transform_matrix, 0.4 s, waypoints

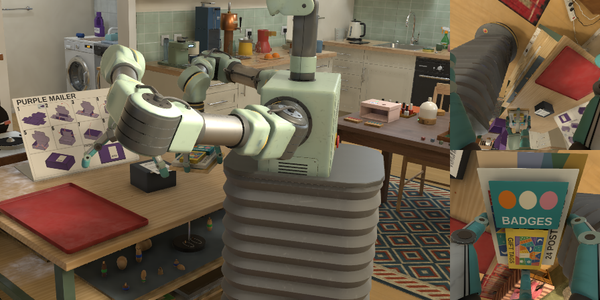R 345 -119 1059, 0 -1 -100, -86 51 0, 125, tips 0 -69 149, 64 44 146, -55 34 146. L 379 244 1168, 0 -21 -98, 86 49 -11, 142, tips 0 109 127, 95 -55 129, -95 -55 129. Base. Camera -108 1376 1587, 22 -93 -30, -97 -24 3
right matrix: -0.512 -0.859 -0.004 0.345 -0.859 0.512 -0.006 -0.119 0.007 0.001 -1.000 1.059; gripper: 0.125; thumb: 0.000 -0.069 0.149; index: 0.064 0.044 0.146; middle: -0.055 0.034 0.146
left matrix: -0.502 0.865 0.000 0.379 0.845 0.491 -0.211 0.244 -0.182 -0.106 -0.978 1.168; gripper: 0.142; thumb: 0.000 0.109 0.127; index: 0.095 -0.055 0.129; middle: -0.095 -0.055 0.129
base: 0.000 0.000 0.000

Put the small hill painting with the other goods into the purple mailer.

right matrix: -0.511 -0.859 -0.002 0.344 -0.859 0.511 -0.007 -0.121 0.007 -0.001 -1.000 1.060; gripper: 0.109; thumb: 0.000 -0.046 0.151; index: 0.048 0.025 0.150; middle: -0.050 0.029 0.147
left matrix: -0.502 0.865 0.003 0.377 0.846 0.491 -0.209 0.241 -0.182 -0.103 -0.978 1.169; middle: -0.095 -0.055 0.128
base: -0.093 -0.070 -0.229
